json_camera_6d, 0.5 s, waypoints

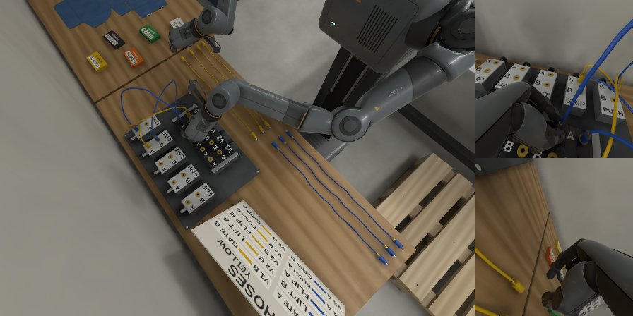R -244 -463 904, -38 -20 90, -88 38 -28, 10, tips 17 27 124, 25 65 125, 6 44 74, -13 40 66. L -177 -105 770, -45 -12 88, 37 -93 7, 0, tips 18 -35 124, 24 -57 125, 6 -45 63, -14 -43 56. Base. Camera 754, -5 -34 -94
{"right": {"position": [-0.244, -0.463, 0.904], "rotation": [0.286, 0.901, 0.325, -0.880, 0.381, -0.284], "gripper": 0.010, "thumb": [0.017, 0.027, 0.124], "index": [0.025, 0.065, 0.125], "middle": [0.006, 0.044, 0.074], "ring": [-0.013, 0.040, 0.066]}, "left": {"position": [-0.177, -0.105, 0.770], "rotation": [-0.811, -0.356, -0.464, 0.368, -0.927, 0.068], "gripper": 0.000, "thumb": [0.018, -0.035, 0.124], "index": [0.024, -0.057, 0.125], "middle": [0.006, -0.045, 0.063], "ring": [-0.014, -0.043, 0.056]}, "base": [0.000, 0.000, 0.000]}

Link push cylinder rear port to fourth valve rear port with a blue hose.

{"right": {"position": [-0.245, -0.463, 0.904], "rotation": [0.286, 0.901, 0.325, -0.880, 0.382, -0.283], "gripper": 0.011, "thumb": [0.017, 0.027, 0.124], "index": [0.025, 0.066, 0.125], "middle": [0.006, 0.044, 0.075], "ring": [-0.013, 0.040, 0.067]}, "left": {"position": [-0.176, -0.100, 0.784], "rotation": [-0.816, -0.353, -0.458, 0.366, -0.928, 0.065], "gripper": 0.001, "thumb": [0.022, -0.056, 0.116], "index": [0.022, -0.036, 0.115], "middle": [0.006, -0.045, 0.064], "ring": [-0.013, -0.043, 0.056]}, "base": [0.000, 0.000, 0.000]}
